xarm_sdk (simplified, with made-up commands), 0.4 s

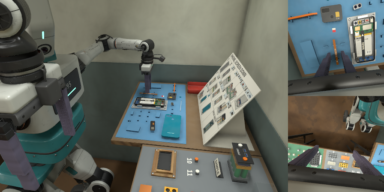R 292 -330 285, 0 0 -100, 0 100 0, 128. L 384 435 38, 0 0 -100, -7 -100 0, 38. Base. Camera 522 -582 568, -14 86 -49, 99 14 -3
right.set_servo_cartesian([292.1, -330.3, 285.3, 180.0, 0.0, 179.9])
right.set_gripper_position(850)
left.set_servo_cartesian([384.1, 435.0, 38.5, -180.0, 0.1, -3.8])
left.set_gripper_position(250)
base.move(0.0, 0.0, 0.0)

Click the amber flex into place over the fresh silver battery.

left.set_servo_cartesian([384.8, 435.7, 36.5, -179.9, 0.0, -3.8])
left.set_gripper_position(190)
